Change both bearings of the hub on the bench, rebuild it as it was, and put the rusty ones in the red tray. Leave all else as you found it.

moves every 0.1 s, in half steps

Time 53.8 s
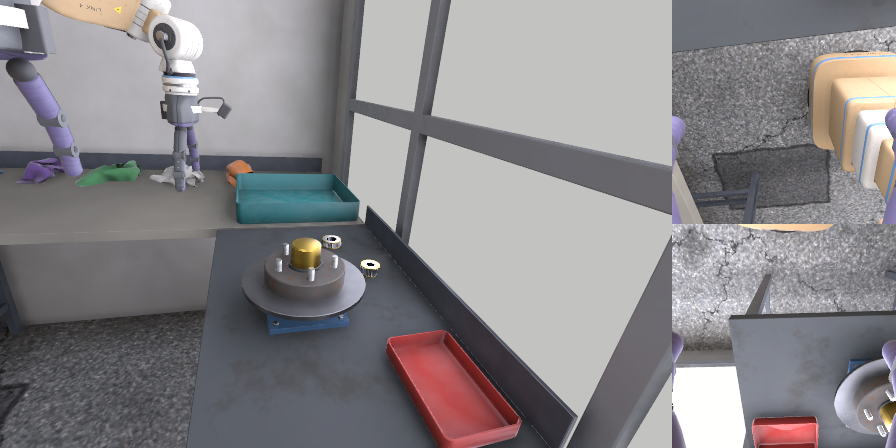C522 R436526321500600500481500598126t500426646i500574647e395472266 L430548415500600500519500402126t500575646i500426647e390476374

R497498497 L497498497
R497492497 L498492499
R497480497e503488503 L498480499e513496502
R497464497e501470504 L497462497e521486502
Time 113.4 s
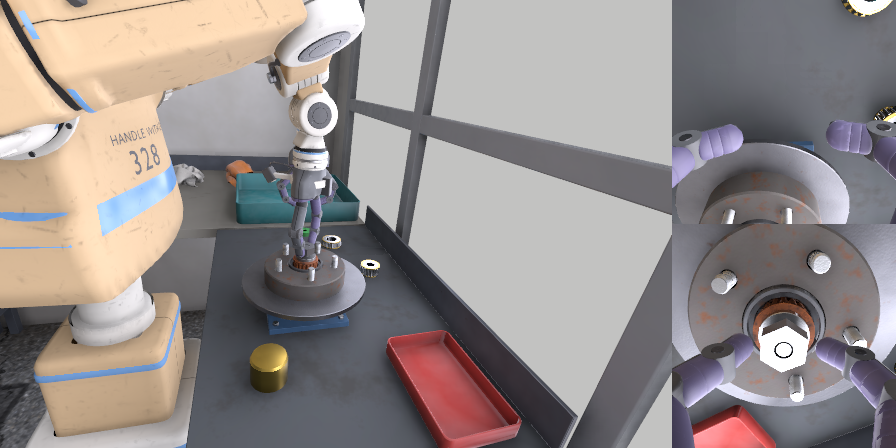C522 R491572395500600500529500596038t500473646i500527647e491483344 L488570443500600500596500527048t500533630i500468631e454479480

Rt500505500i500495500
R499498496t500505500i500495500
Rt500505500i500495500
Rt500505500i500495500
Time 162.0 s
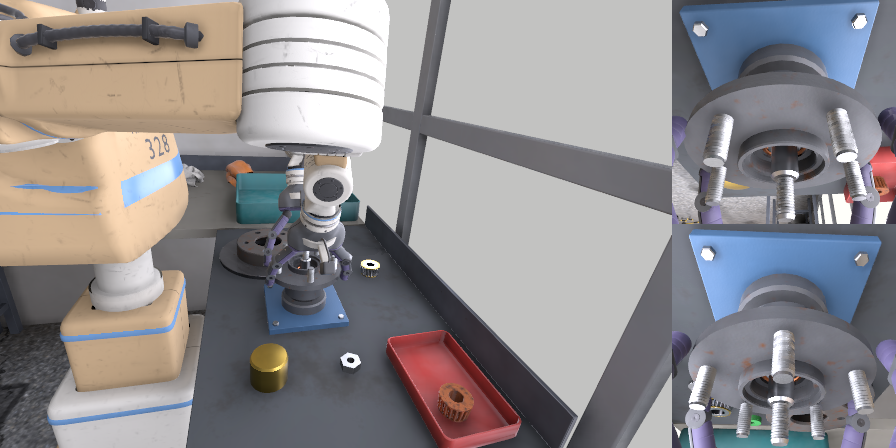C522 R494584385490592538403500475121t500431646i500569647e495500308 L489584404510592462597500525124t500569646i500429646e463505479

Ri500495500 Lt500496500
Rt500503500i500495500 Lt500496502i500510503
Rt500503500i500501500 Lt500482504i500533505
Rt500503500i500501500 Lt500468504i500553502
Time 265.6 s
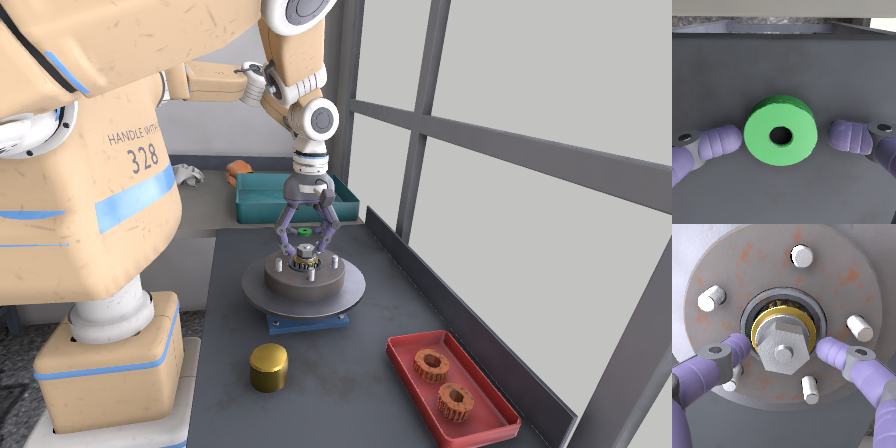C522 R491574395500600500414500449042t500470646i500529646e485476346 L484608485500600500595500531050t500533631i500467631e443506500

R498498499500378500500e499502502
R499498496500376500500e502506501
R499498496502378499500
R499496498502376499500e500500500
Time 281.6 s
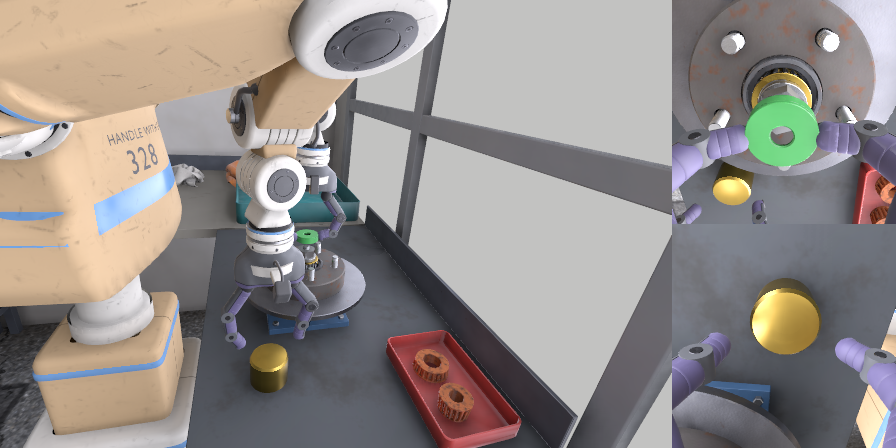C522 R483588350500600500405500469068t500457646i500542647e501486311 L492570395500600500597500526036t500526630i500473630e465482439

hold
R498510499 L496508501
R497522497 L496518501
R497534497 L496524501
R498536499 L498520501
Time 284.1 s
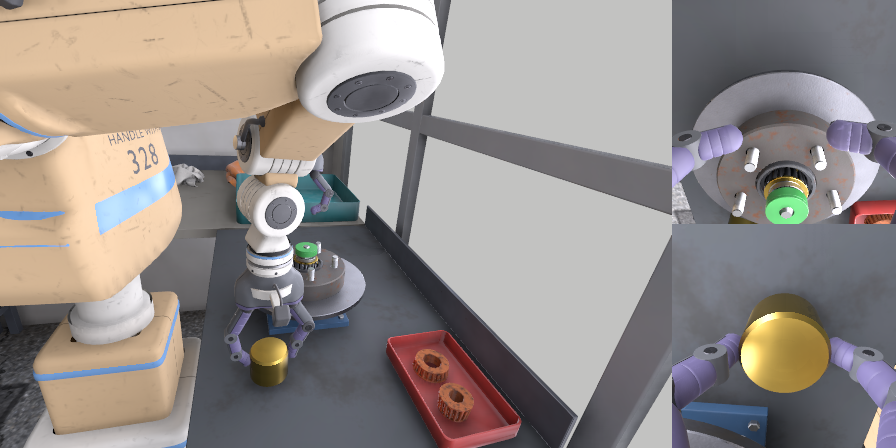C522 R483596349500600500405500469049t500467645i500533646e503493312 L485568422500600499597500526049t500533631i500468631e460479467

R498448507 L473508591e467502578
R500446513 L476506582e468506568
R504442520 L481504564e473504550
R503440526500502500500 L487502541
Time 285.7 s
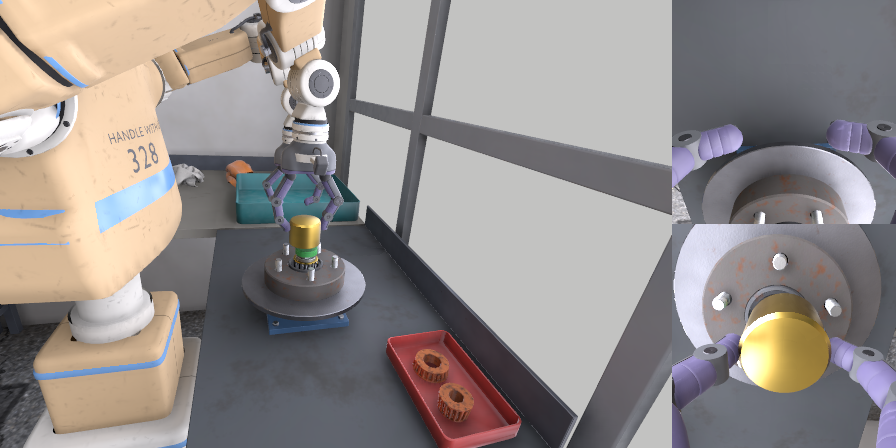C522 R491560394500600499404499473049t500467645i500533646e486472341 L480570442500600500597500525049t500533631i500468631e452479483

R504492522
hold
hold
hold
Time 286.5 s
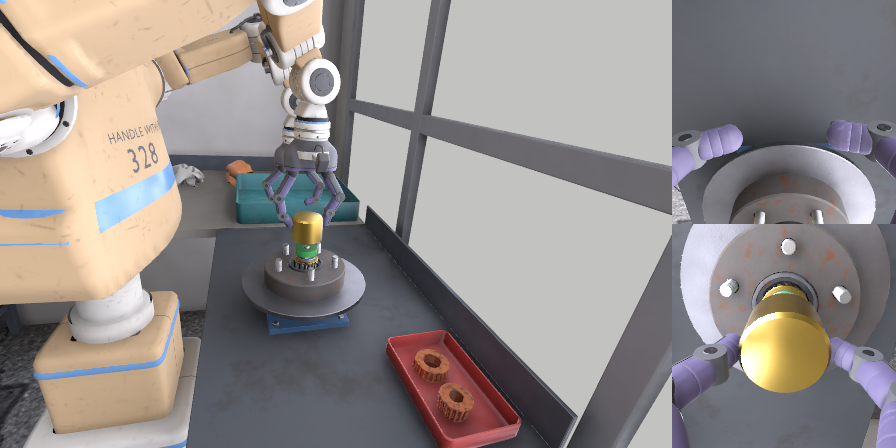C522 R491560396500600500404500473049t500467645i500533646e485472343 L480570442500600500597500525049t500533631i500468631e452479483

hold
hold
hold
R499512496t500536486i500448474
R499526496t500537485i500447473
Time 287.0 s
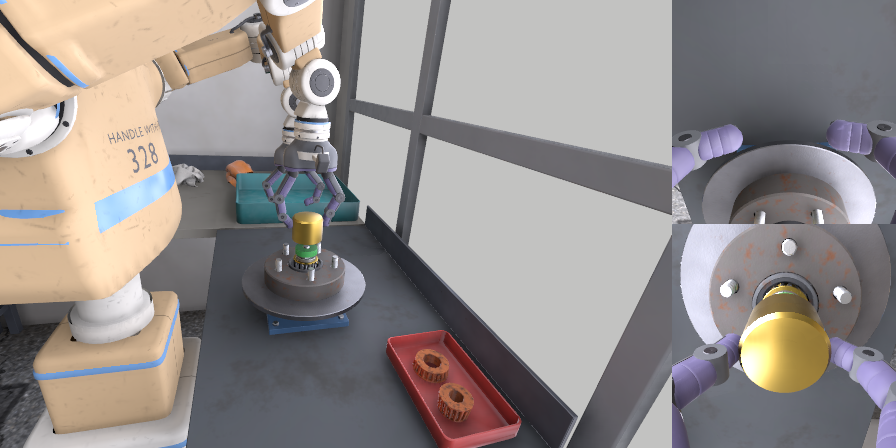C522 R492561396500600500404500474049t500467645i500533646e485473343 L480570442500600500597500525049t500533631i500468631e452479483

R499536496i500447472
R499538496e507522508
R497534497e504518507
R497526497
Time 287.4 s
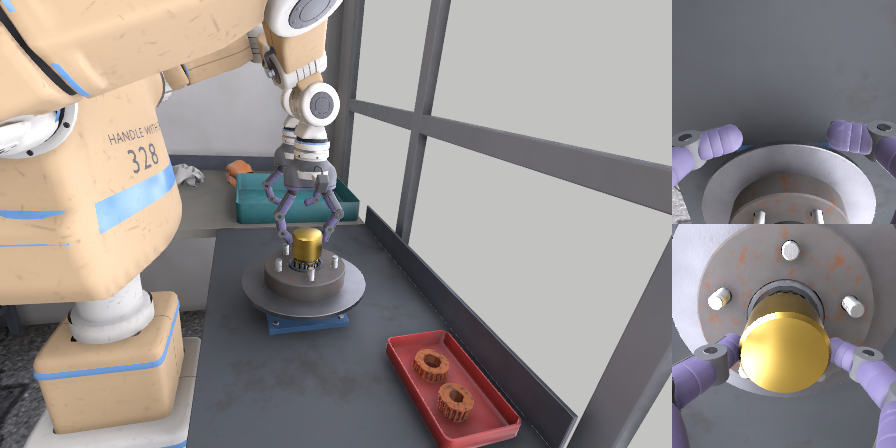C522 R492569396500600500404500474049t500467645i500533646e486477345 L480570442500600500597500525049t500533631i500468631e452479483

R497522497
R498522499
R498520499
R499518496
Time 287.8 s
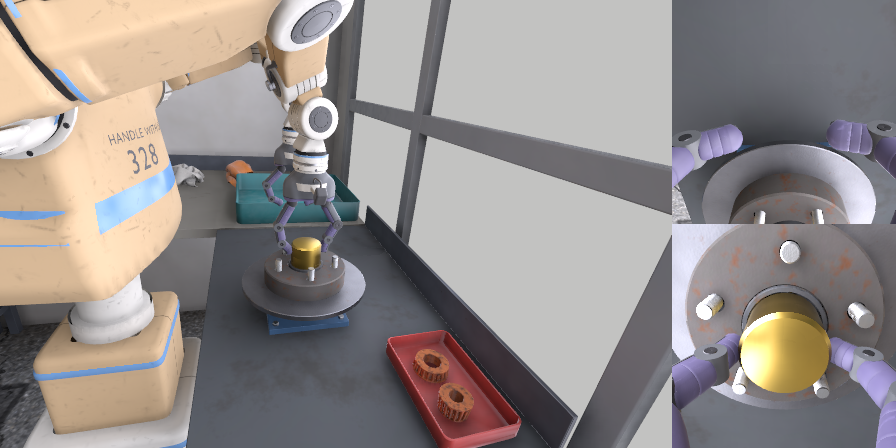C522 R492574396500600500404500474049t500468645i500533646e487480346 L480570442500600500597500525049t500533631i500468631e452479483

R499520496
R499524498
R498524499
R497524497t500537485i500447474
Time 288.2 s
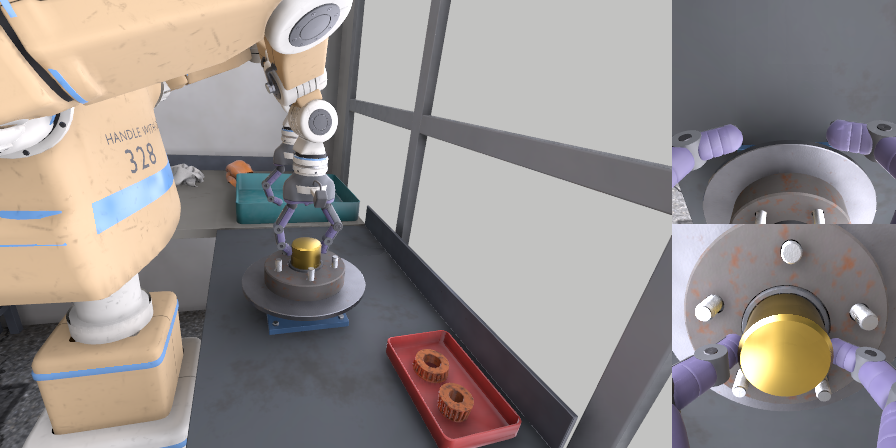C522 R492575396500600500404500474049t500468645i500533645e488480346 L479570442500600500597500525049t500533631i500468631e452479483

hold
hold
R498512499
R498504499 L499496498
R498498499
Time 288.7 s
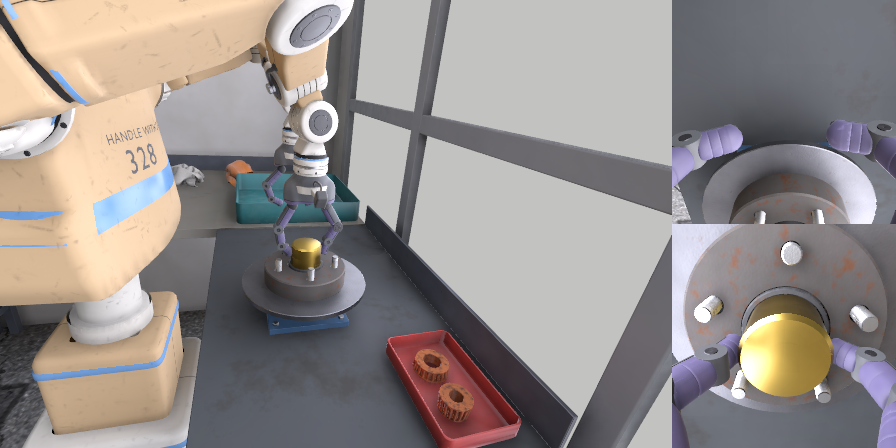C522 R492575396500600500404500473049t500468645i500533645e488480346 L480570442500600500597500525049t500533631i500468631e452480482

R498492499500502500500
R498492499
hold
hold
Rt500520494i500470491
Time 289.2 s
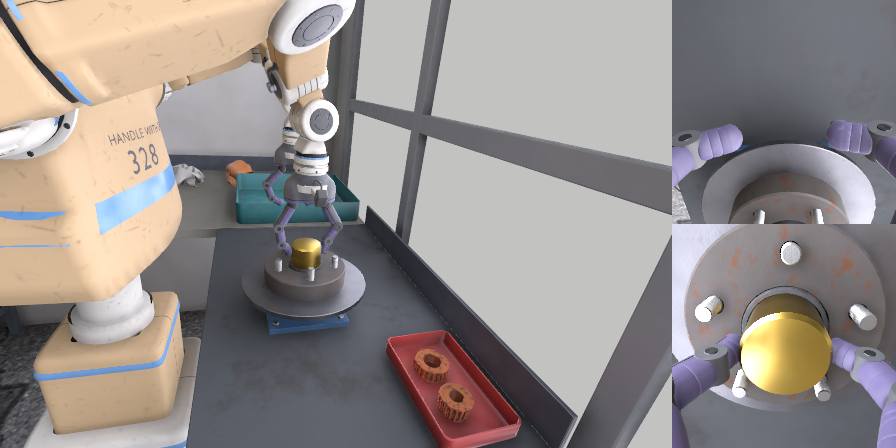C522 R492574396500600500404500474049t500468645i500534646e488480346 L480570442500600500597500525049t500533631i500468631e452479483

R498492499t500501500i500500501
Rt500498500i500502500
R498490499t500496500i500504500
R497476497t500490500i500509500
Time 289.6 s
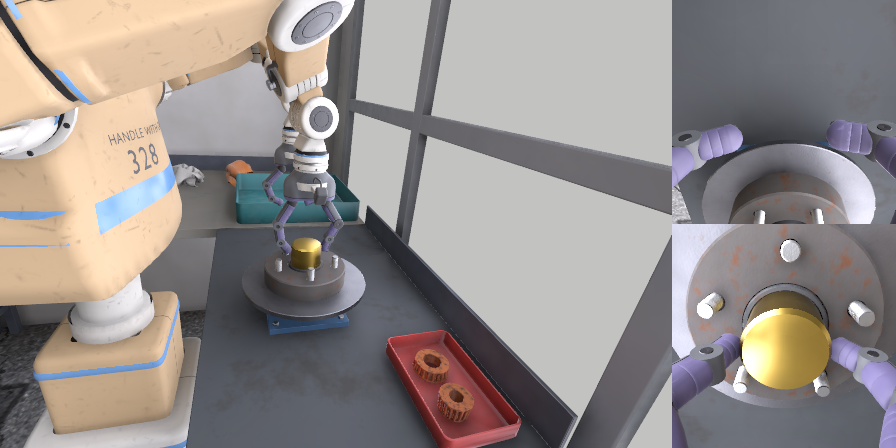C522 R492573396500600500403500474056t500464645i500537646e488480345 L480570442500600500597500525049t500533631i500468631e452479483

R499462490t500478500i500520500
R508456464t500483501i500515500
R516460433t500490500
R523472406t500499500
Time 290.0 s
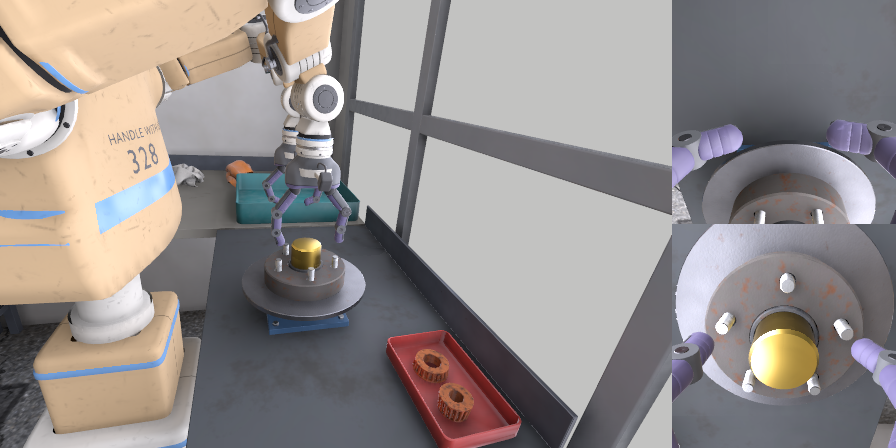C522 R494565387500600500403500474090t500446646i500553647e489474338 L480570442500600500597500525049t500533631i500468631e452479482

R525484393
R526492388e521484402
R524494391498502501500e514486404
R524494395e509492408
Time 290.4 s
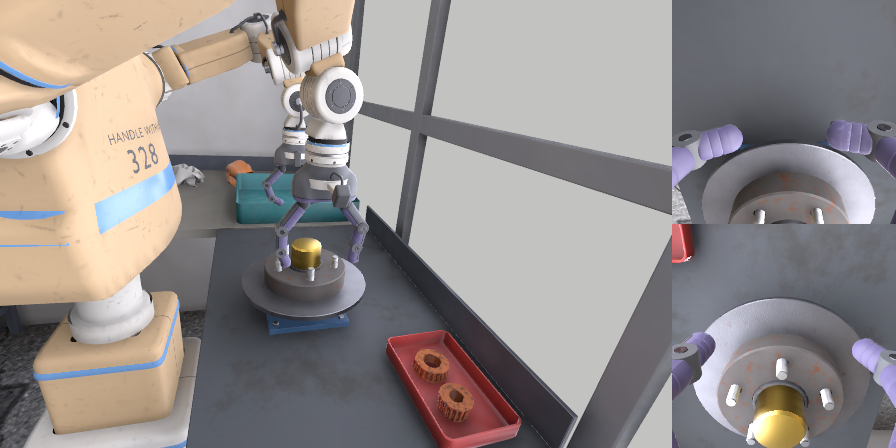C522 R499563367500600501403500474090t500447646i500553647e493470317 L480570442500600500597500525049t500533631i500468631e452479483

R523494402e504498413
R517496422e499500432
R511496447e497500455
R505496474
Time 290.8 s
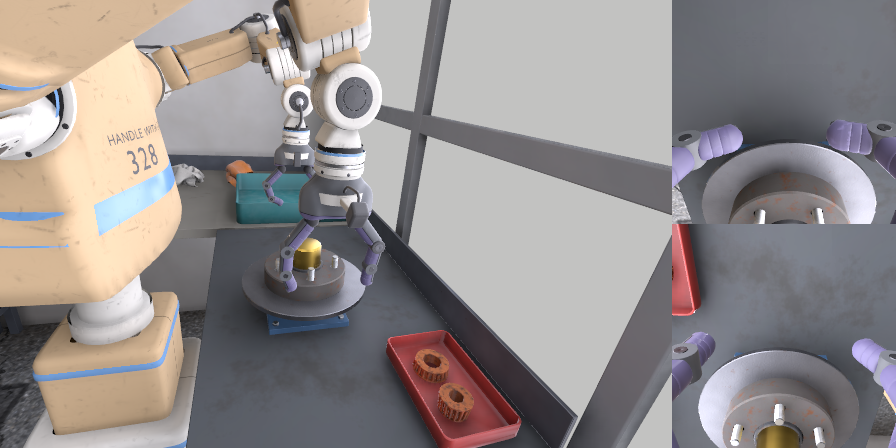C522 R503563350500600500403500475090t500447646i500553647e493470302 L480570441500600500597500525049t500533631i500468631e452479483

hold
hold
hold
hold
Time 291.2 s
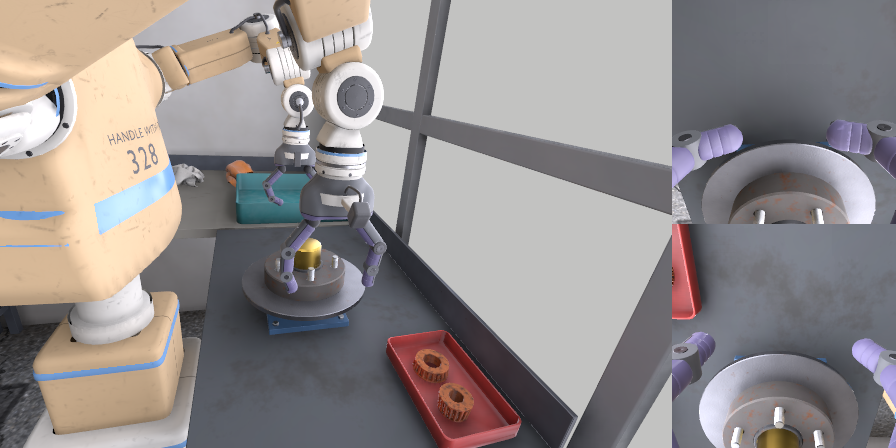C522 R503563350500600500403500475090t500447646i500553647e493470301 L480570441500600500597500525049t500533631i500468631e452479483

hold
R498498499
hold
hold
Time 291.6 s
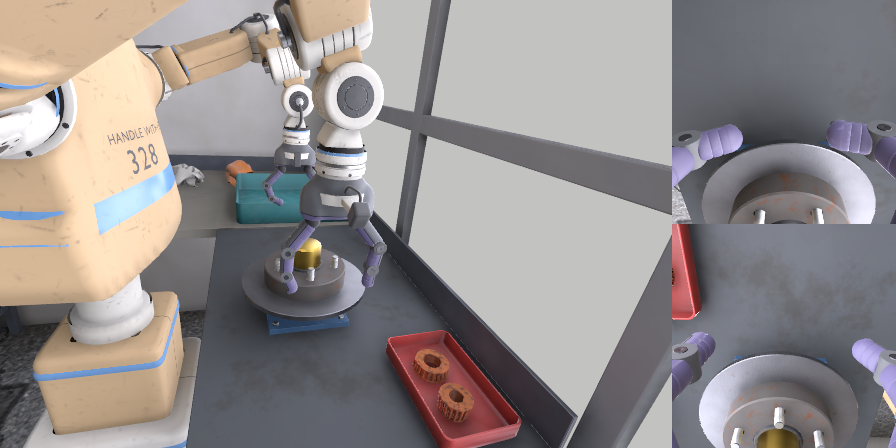C522 R503563350500600500403500475090t500447646i500553647e493470301 L480570441500600500597500525049t500533631i500468631e452479482

hold
hold
hold
hold
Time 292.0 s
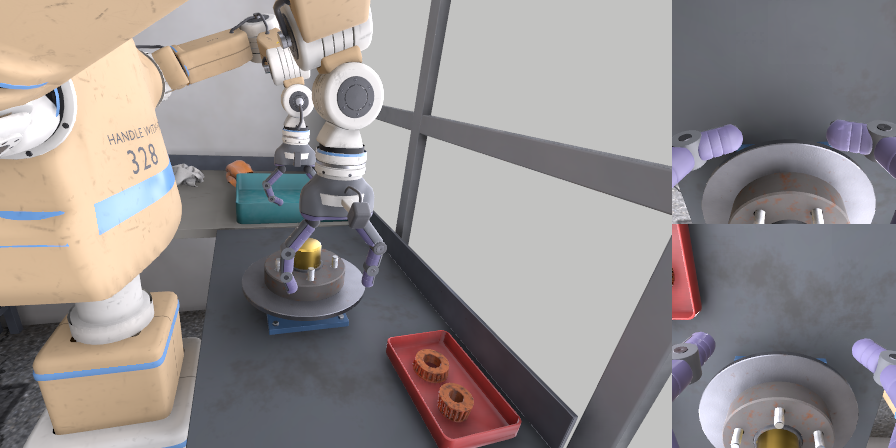C522 R503563350500600500403500475090t500447646i500553647e493470301 L480570441500600500597500525049t500533631i500468631e452479482

done
